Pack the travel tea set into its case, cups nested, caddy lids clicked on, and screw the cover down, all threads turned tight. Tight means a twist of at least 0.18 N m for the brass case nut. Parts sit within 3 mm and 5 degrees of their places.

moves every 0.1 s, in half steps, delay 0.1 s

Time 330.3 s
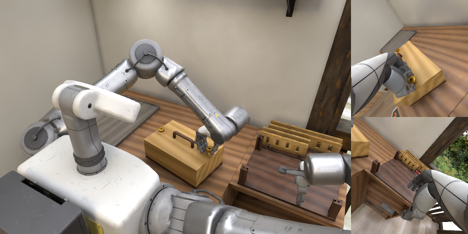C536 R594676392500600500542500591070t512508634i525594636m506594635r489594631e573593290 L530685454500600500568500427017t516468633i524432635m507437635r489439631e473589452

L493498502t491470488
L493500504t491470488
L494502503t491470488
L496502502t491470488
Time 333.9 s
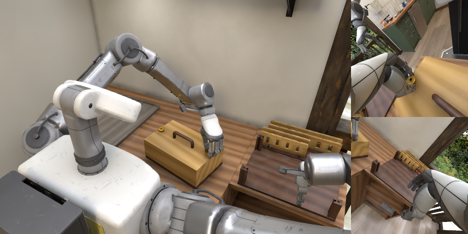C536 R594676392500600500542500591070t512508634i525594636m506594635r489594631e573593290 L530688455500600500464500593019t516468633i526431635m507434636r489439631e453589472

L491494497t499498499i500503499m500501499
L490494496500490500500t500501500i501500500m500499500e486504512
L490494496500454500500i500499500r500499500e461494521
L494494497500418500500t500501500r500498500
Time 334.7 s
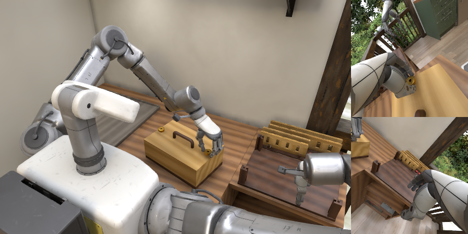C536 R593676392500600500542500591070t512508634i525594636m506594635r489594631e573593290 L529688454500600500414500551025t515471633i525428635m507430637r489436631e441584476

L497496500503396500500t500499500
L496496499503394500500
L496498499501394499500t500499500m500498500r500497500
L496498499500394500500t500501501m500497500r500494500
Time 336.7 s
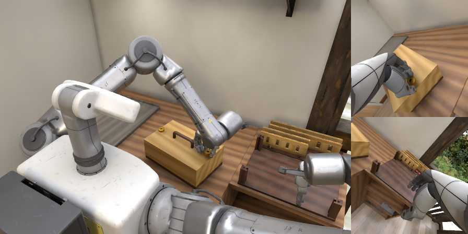C536 R594676392500600500542500591070t512508634i525594636m506594635r489594631e573593290 L529688454500600500553500415030t515472634i525426635m507426636r489426631e474584448

Lt500499500i500505500m500506500
Li500505500m500506500r500505500
Lt500497499i500501499m499501499r500505500
Lt501489498i499504499m499502499r500506500
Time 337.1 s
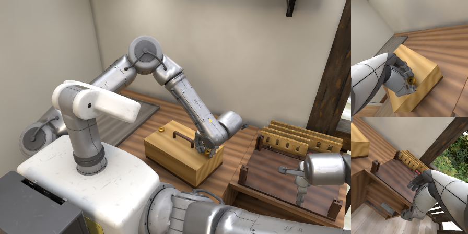C536 R593676392500600500542500591070t512508634i525594636m506594635r489594631e573593290 L529688454500600500553500415023t515471635i525431636m507432636r489431631e473584448

Lt502482495i499506498m500503498
Lt502479494i499509497m500504498
L496498502500526500500t502481494m500505498
L496498502499564499500t502482495i499510497m500506498
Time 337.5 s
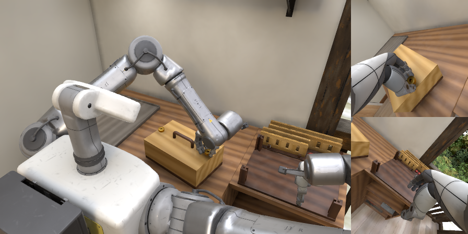C536 R594676392500600500542500591070t512508634i525594636m506594635r489594631e573593290 L529688454500600500553500415020t515468634i525431635m507432635r489437631e474584448

L496498502499592499500t501482495
L496498502500602497500t501482494e447474541
L497498500500604497500t501481494
L497498500500604500500t502481494
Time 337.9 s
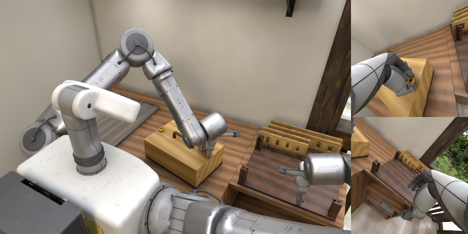C536 R593676392500600500542500591070t512508634i525594636m506594635r489594631e573593290 L529688454500600500499500400020t515469634i525432635m507433635r489437631e465579454

L497498500500602500500t501481495e425506570
L497498500499602499500t501481495
L497496500497604497500t501481495e418522571
L497496500497604497500t501482494
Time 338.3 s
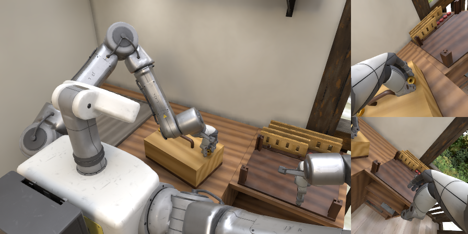C536 R593676392500600500542500591070t512508634i525594636m506594635r489594631e573593290 L529688454499600501432500426020t515468634i525432635m507433636r489437631e451580467

L497498500499604499500t501482494
L499498499499604499500t501482494
L497498497499604499500t501482495
L497498497499604499500t501482495
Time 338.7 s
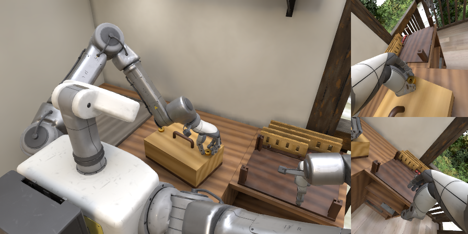C536 R593676393500600500542500591070t512508634i525594636m506594635r489594631e573593290 L529688454499600501400499492020t516468634i525432635m507433636r489437631e438583477

L497498497499602499500t501482495e536496479
L497496497497602500500t501482495
L496498499499602501500t501482494
L497498497499602501500t501482494e558548494
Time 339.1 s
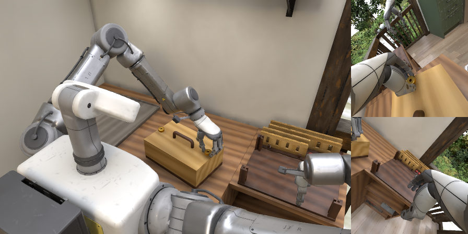C536 R594676392500600500542500591070t512508634i525594636m506594635r489594631e573593290 L529688454500600501421500562020t515468634i525432635m507433636r489437631e443582474

L496498499499576501500t501482494e538556509
L494498500499536501500t501481494
Lt501482495
Lt501483495
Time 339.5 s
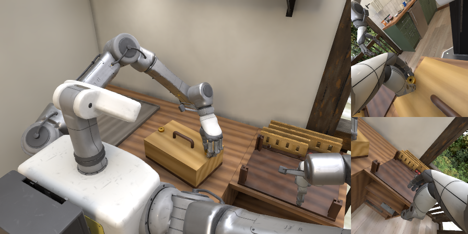C536 R594676392500600500542500591070t512508634i525594636m506594635r489594631e573593290 L529688455500600500463500593019t516467634i525431635m507432636r489437631e451590474

Lt501484495
Lt500492498i499505499m500503499
Lt500500499i500499500m500500501e500510506
L494498497500474500500t500501500m500499500r500499500e479504516
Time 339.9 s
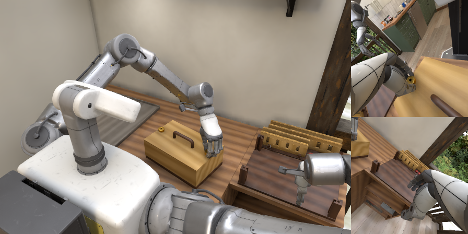C536 R594676392500600500542500591070t512508634i525594636m506594635r489594631e573593290 L529688455500600500464500593020t516468634i525431636m507432636r489437631e451590474

L496498499500434500500i500499500
L497496497500404500500t500501500i500499500m500499499r500498500
L497496497500396500500t500501500i500499500m500499499r500498500
L497496497499394499500t499504500i500496500m500496500r500495500
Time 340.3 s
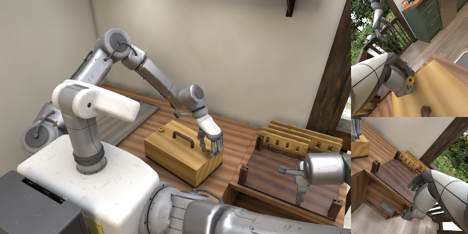C536 R593676393500600500542500591070t512508634i525594636m506594635r489594631e573593290 L529688454499600500425499566024t515470634i525429636m507429636r489436631e444587476

L499496499500394497500i500497500m500496500r500496500
L497498500501396499500t500502500m500498500
L494498500503396500500m500499500r500496500
L496498499500396500500r500494500
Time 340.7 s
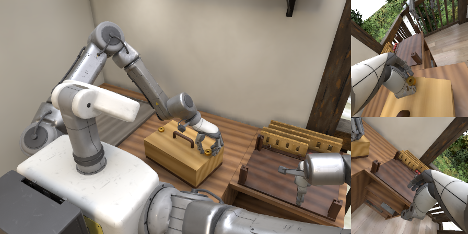C536 R593676392500600500542500591070t512508634i525594636m506594635r489594631e573593290 L529688454500600499400500498031t515473634i525426636m507426636r489432631e439581475

L496498499500394500500e559472443
L494498500503394500500m500501500
L494498500504396501500i499500500m500501499e584468412
L496496499504396501500
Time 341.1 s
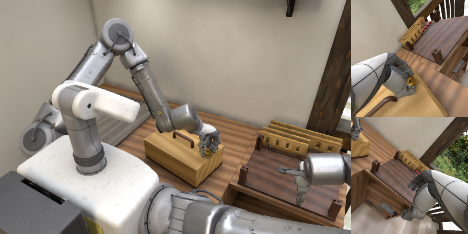C536 R593676392500600500542500591070t512508634i525594636m506594635r489594631e573593290 L529688454500600499428499431031t515473634i525426636m507426636r489426631e449576465

L494498500504396501500e583488408
L493498499501396501500
L493498499501396501500e561530453
L493498499503394503500e552556492
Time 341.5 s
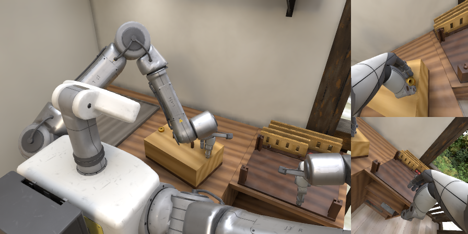C536 R594676392500600500542500591070t512508634i525594636m506594635r489594631e573593290 L530688454501600499492499400030t515473634i524426636m507427635r489426631e465573448

L491500497502394504500e547564503
L491498497500422503500e534552505
L493498496500462503500e517530502
hold
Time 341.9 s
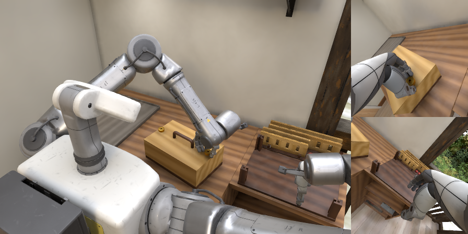C536 R594676393500600500542500591070t512508634i525594636m506594635r489594631e573593290 L529688455501600499552499414030t515473634i524426636m507426635r489426631e473583448

L491498497501498501500
hold
Li500501500
Lt501496500i500505500m500503500r500504500
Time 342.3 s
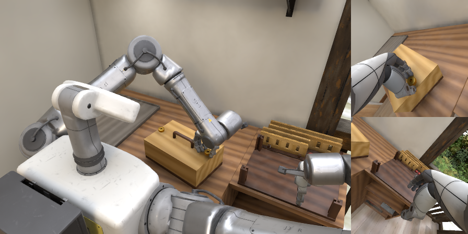C536 R593676392500600500542500591070t512508634i525594636m506594635r489594631e573593290 L529688454500600500553500416030t515473634i524426636m507426635r489426631e473584448

Lt501495500i500506500m500504500r500505500
Li500506500m500504500
Lt500501500i500506500m500504500r500505500
Li500501500m500504501r500505500
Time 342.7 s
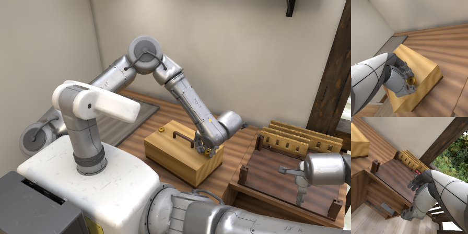C536 R593676392500600500542500591070t512508634i525594636m506594635r489594631e573593290 L529688454500600500553500416024t515470634i525431636m507431635r489431631e473584448

Lm500504500r500505500
Li500500499m500505500r500505500
Lt500495499i500506499m500501499r500505500
Lt501490498i499508498m500502499
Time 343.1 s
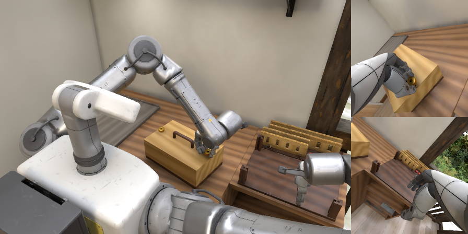C536 R593676392500600500542500591070t512508634i525594636m506594635r489594631e573593290 L529688454500600500554500416023t515472634i525431636m507434636r489437631e473584448

Lt501486497i499510497m500504498
L499498499500526500500t501488497i499509497
L499498501501566499500t501488497
L499498501501592499500t501489497
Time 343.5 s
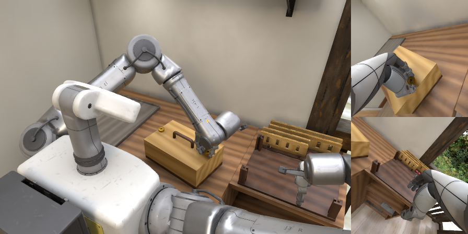C536 R594676392500600500542500591070t512508634i525594636m506594635r489594631e573593290 L529688454499600500542500409020t515470634i525432636m507434635r489440631e473584448

L497498500499600499500t501487496i498510497
L499498499499602499500t501485496i498511497m499504498e440484551
L499498499499602499500t501483496m499505498
L497498497499602499500t501483496i499512496e427502568
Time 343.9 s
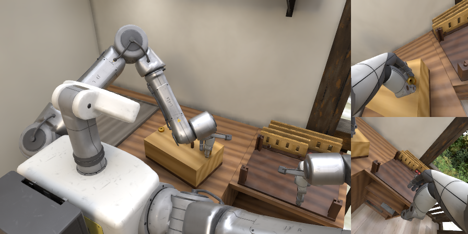C536 R593676393500600500542500591070t512508634i525594636m506594635r489594631e573593290 L529688455499600500471500404020t515470634i525432636m506434635r489440631e462579457

L497498497499602499500t501484496
L496498499499602499500t501485496i498513496e421524571
L496498499499602499500t501485496
L496498499499602499500t500485496
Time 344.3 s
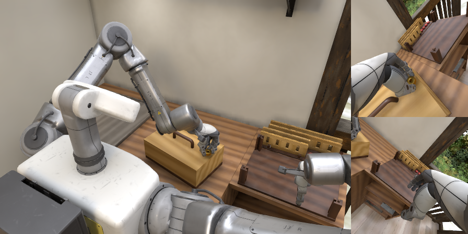C536 R593676393500600500542500591070t512508634i525594636m506594635r489594631e573593290 L529688454499600501414500449019t515468634i526432636m506433636r489440631e447580470

L497498500496602499500t500486496e458514529
L497498500496602499500t500486496
L497498500497602500500t500486496
L497498500497602500500t500486496
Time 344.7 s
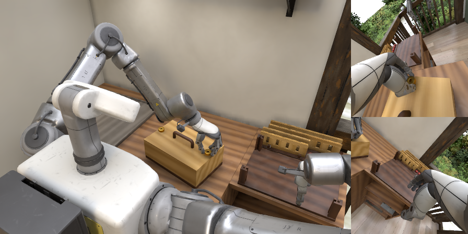C536 R593676392500600500542500591070t512508634i525594636m506594635r489594631e573593290 L529688454500600501402500520020t515468634i525432636m506433636r489440631e438583477

L497498500497600500500t500486496
L496498499500600500500t500486496e559528484
L496498499500600500500t500485496e557552499
L494498500499576501500t500485496m501506498e541554506
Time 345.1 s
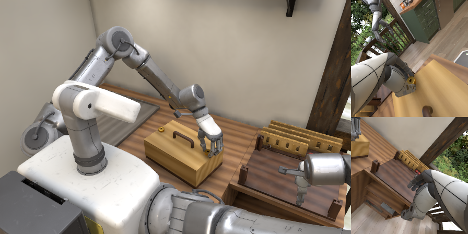C536 R594676392500600500542500591070t512508634i525594636m506594635r489594631e573593290 L529688454501600501441500581020t515469634i525433636m506433636r489440631e446584473

L494498500499536501500t500485496
L494498500t499485496
Lt499486495
Lt499486496
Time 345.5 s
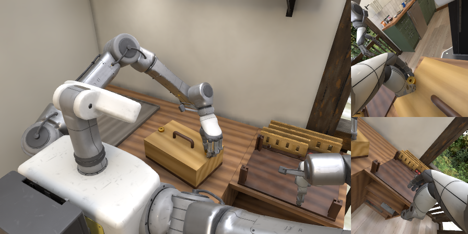C536 R594676392500600500542500591070t512508634i525594636m506594635r489594631e573593290 L529688454501600500464500593020t515468634i525432636m506433636r489440631e451590474

Lt500493498i499506498m500503499
Lt500500501i500499500m500501500e502512507
L494498500499474501500t500501500m500499500r500499500e479508519
L496498499500434500500
L497498500500404500500t500501500i500499500m500500499r500498500
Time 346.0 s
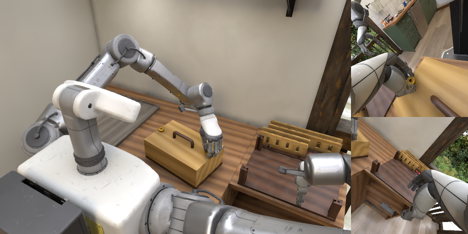C536 R594676392500600500542500591070t512508634i525594636m506594635r489594631e573593290 L529688454500600500458500591023t515470634i525430636m506431636r489440631e449591475

L497496500500394500500t500501500m500500499r500498500
L499496499500394500500t499505500i499495499m500495499r500494500
L497496500501394499500t500503500i499494499m500494499r500491500
L496498499501396499500t500501500i500496499m500496500r500489500
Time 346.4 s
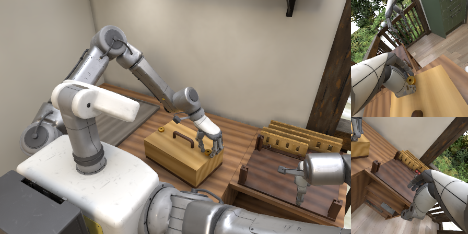C536 R593676392500600500542500591070t512508634i525594636m506594635r489594631e573593290 L529688454499600500410499543027t515472634i525429636m506429636r489436631e440584476

L494498500501396499500i500499500m500499500
L494498500501394499500i500502500m500501500
L496498499501394499500
L494498500501394501500e575468425
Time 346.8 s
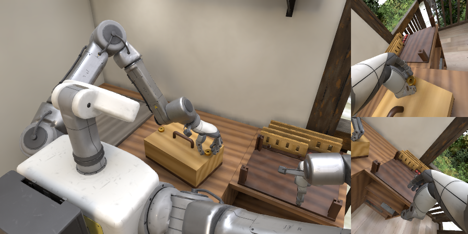C536 R593676392500600500542500591070t512508634i525594636m506594635r489594631e573593290 L529688454500600499404500471032t515473634i525425636m506425635r489426631e443579472

L494498500501396501500
L494498500504396501500e585474402
L492498500504394501500
L492496500503394503500
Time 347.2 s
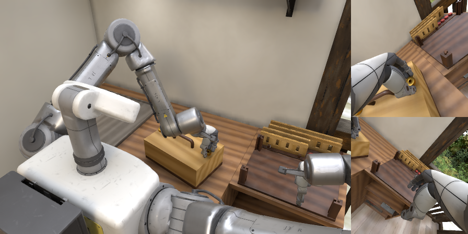C536 R594676392500600500542500591070t512508634i525594636m506594635r489594631e573593290 L530688454501600499449499414031t515473634i524426635m506426635r489426631e457574456

L493498499503396503500e563528455
L493500499503396503500e552554489
L490500499501396501500e547562500
L489498497500420503500e533550503
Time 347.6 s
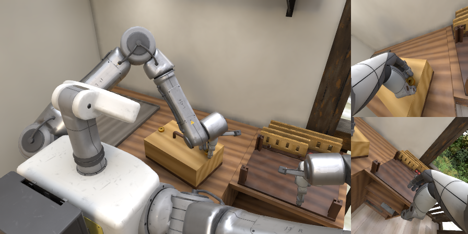C536 R594676392500600500542500591070t512508634i525594636m506594635r489594631e573593290 L530688455501600500520499402031t515473634i524426635m506426635r489425631e470578447

L491498495502460504500e518528501
hold
L493498499
hold
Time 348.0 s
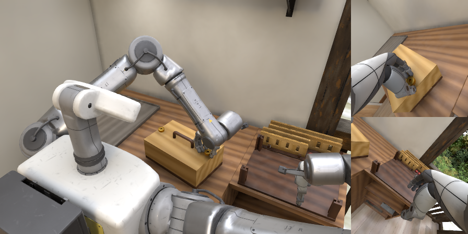C536 R594676392500600500542500591070t512508634i525594636m506594635r489594631e573593290 L529688454500600500553500415031t515473634i524426635m506426635r489425631e474584448

hold
hold
L496498502
hold
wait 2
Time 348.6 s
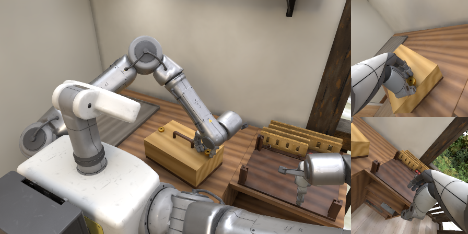C536 R593676392500600500542500591070t512508634i525594636m506594635r489594631e573593290 L529688455500600500553500415031t515473634i524426635m506426635r489425631e474584448

Li500504500m500504500r500504500
Li500505500m500505500r500505500
Li500505500m500505500
Li500505500m500505500r500505500
Li500505500m500505500r500505500
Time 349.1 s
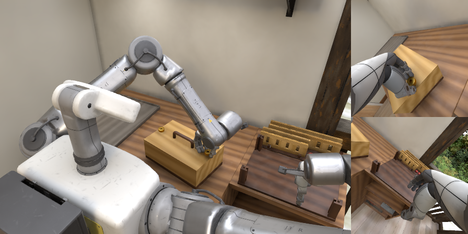C536 R594676392500600500542500591070t512508634i525594636m506594635r489594631e573593290 L529688455500600500553500415026t515473634i525431635m506431635r489430631e474584448

Li500505500m500505500r500505500
Li500500499m500505500r500505500
Lt501493499i500503499m500501499r500505500
Lt501486497i499507498m500502498
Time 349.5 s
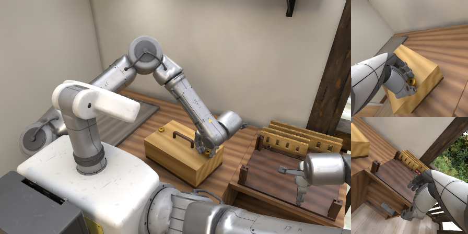C536 R593676392500600500542500591070t512508634i525594636m506594635r489594631e573593290 L529688455500600500553501415023t515474634i525434636m506435636r489437631e473584448

Lt501486497i499508498
L497498500499526499500t501488497
L497498500499566499500t501487497i499509497m500505498r500501500
L497498500499592499500t501487497
